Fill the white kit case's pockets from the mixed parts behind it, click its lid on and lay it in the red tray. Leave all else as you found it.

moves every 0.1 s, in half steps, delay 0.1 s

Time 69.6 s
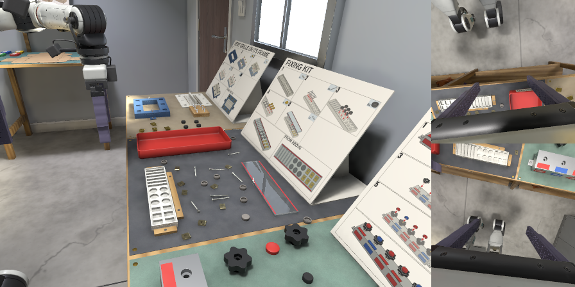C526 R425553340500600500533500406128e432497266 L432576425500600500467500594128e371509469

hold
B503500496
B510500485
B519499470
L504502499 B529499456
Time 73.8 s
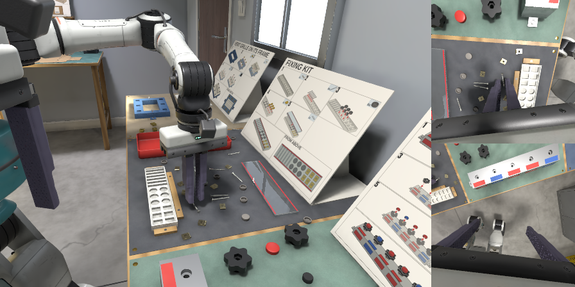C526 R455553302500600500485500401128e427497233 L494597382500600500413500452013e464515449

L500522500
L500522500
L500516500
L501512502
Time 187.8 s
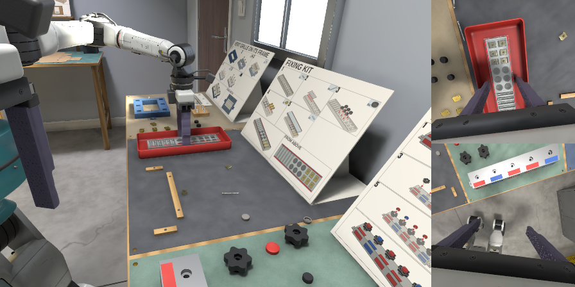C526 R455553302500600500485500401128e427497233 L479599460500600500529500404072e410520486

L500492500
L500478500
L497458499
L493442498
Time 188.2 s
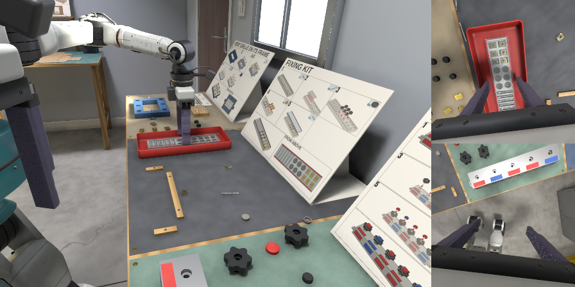C526 R455553302500600500485500401128e427497233 L479596460500600500529500404072e410520486

L483436496
L470440490
L458454486
L446472482
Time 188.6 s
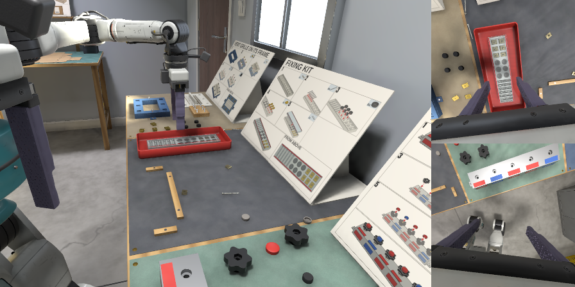C526 R455553302500600500485500401128e427497233 L473582458500600500529500404072e404519487

L456486487
L481494494
hold
hold
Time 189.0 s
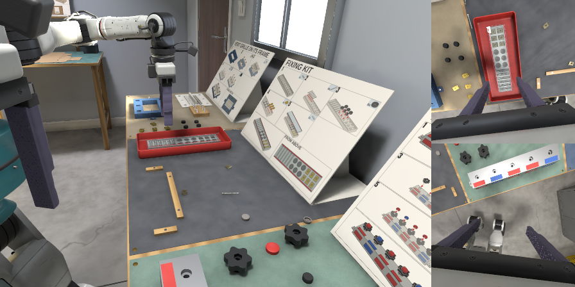C526 R455553302500600500485500401128e427497233 L467580456500600500529500404072e399520487

hold
hold
hold
hold
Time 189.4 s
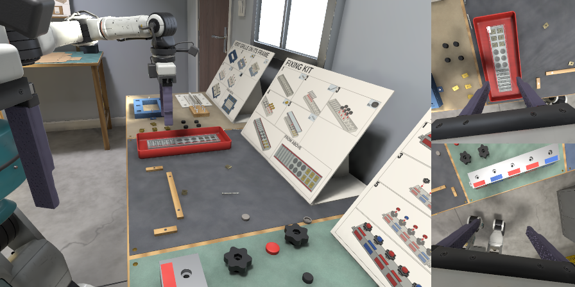C526 R455553302500600500485500401128e427497233 L467580456500600500529500404072e399520487

hold
hold
hold
hold
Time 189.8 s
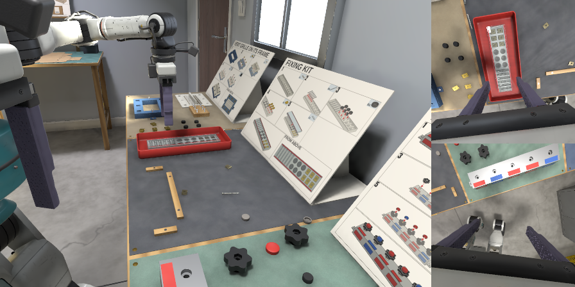C526 R455553302500600500485500401128e427497233 L467580456500600500529500404072e399520487

done
